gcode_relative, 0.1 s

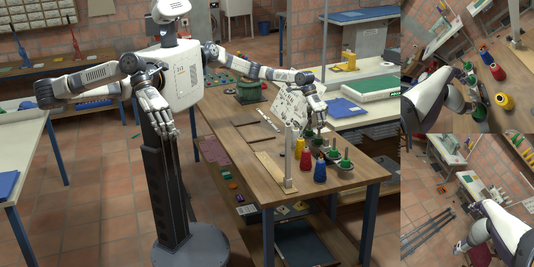R 359 -420 475, 0 0 -100, 96 -29 0, 96, tips 15 -12 123, 21 106 124, 4 106 125, -13 107 122, -28 104 102. L 556 380 187, 1 1 -100, -86 51 0, 54, tips 15 -12 125, 24 -81 125, 7 -81 125, -10 -40 66, -21 -39 60. Base. Camera 1143 -1187 976, -57 69 -44, 80 59 -10

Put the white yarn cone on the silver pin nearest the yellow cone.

T2 G91 G1 X-20.7 Y10.6 Z-2.1 A0.3 B0.2 C-4.0 S54.5
